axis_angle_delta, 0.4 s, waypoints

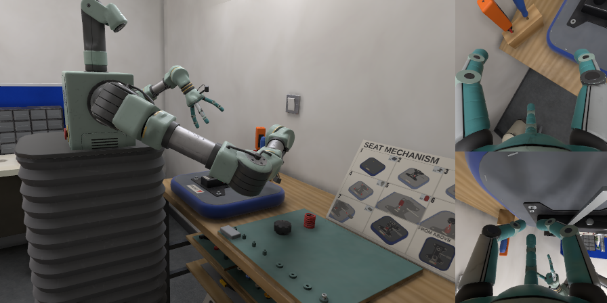R 570 -89 114, 18 70 -70, -83 49 27, 22, tips 0 -19 147, 16 9 147, -16 10 147. L 536 305 266, 50 -31 -81, -51 -86 1, 142, tips 0 82 147, 71 -41 147, -71 -41 147. Base. Camera -96 -1061 479, 46 85 -24, 88 -47 3

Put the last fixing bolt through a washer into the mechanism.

right position: -4.3 -12.2 3.6; rotation: -0.87 -0.40 -0.28 29.6; gripper: 2.2; thumb: 0.0 0.0 0.0; index: 0.0 0.0 0.0; middle: 0.0 0.0 0.0
left position: 0.0 0.0 0.0
base: 0.0 0.0 0.0
